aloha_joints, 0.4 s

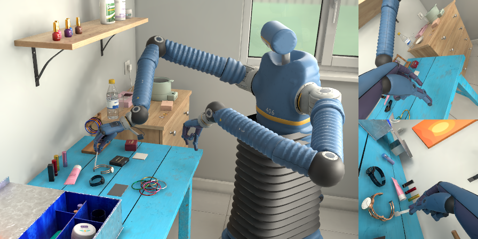R joints -56 144 48 102 28 -58 93, 910 -235 83, 43 -26 -86, 90 7 43, 0, tips 16 40 143, 15 53 142, 6 36 75, -9 36 58. L joints 90 44 -78 127 81 -52 9, 565 -13 119, 5 -17 -98, -25 95 -18, 22, tips 16 -15 144, 15 -67 142, 6 -36 80, -9 -31 71. Torso joints 222. Camera 1456 1312 838, -49 -79 -35, -85 52 2
[1.569, 0.775, -1.359, 2.224, 1.410, -0.901, 0.153, 0.19, 0.016, -0.015, 0.144, 0.015, -0.067, 0.142, 0.006, -0.036, 0.080, -0.009, -0.031, 0.071, -0.983, 2.522, 0.837, 1.787, 0.495, -1.010, 1.630, 0.00, 0.016, 0.040, 0.143, 0.015, 0.053, 0.142, 0.006, 0.036, 0.075, -0.009, 0.036, 0.058, 0.222]

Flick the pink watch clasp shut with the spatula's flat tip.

[1.567, 0.775, -1.360, 2.223, 1.408, -0.900, 0.152, 0.17, 0.015, -0.016, 0.144, 0.015, -0.067, 0.142, 0.006, -0.034, 0.080, -0.009, -0.031, 0.071, -1.026, 2.553, 0.894, 1.764, 0.506, -1.047, 1.609, 0.00, 0.016, 0.051, 0.141, 0.016, 0.042, 0.137, 0.006, 0.035, 0.072, -0.009, 0.036, 0.058, 0.223]
